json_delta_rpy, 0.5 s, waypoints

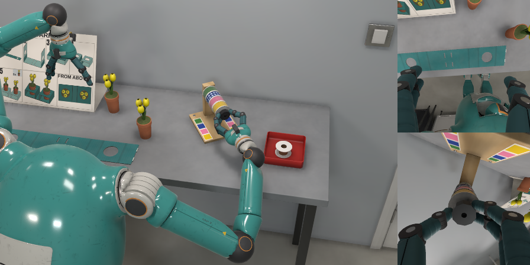R 563 -339 124, 77 63 -1, -60 73 -31, 27, tips 0 -24 145, 12 20 146, -12 21 146. L 408 164 289, 0 0 -100, 0 -100 0, 126, tips 0 75 145, 12 -74 147, -12 -74 147. Base. Camera -768 -719 1272, 70 25 -66, 32 -95 -2

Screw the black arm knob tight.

{"right": {"position": {"x": 1.2, "y": -1.9, "z": 0.0}, "rotation": {"roll": 14.2, "pitch": 11.2, "yaw": 1.2}, "grip": 0.10, "thumb": {"thumb_x": 0.0, "thumb_y": 30.4, "thumb_z": -13.9}, "index": {"index_x": 0.0, "index_y": -25.3, "index_z": -10.2}, "middle": {"middle_x": 0.0, "middle_y": -25.1, "middle_z": -10.0}}, "left": {"position": {"x": 0.2, "y": -0.3, "z": -0.2}}, "base": {"forward": -0.1, "left": -0.2, "turn_left": 0.0}}
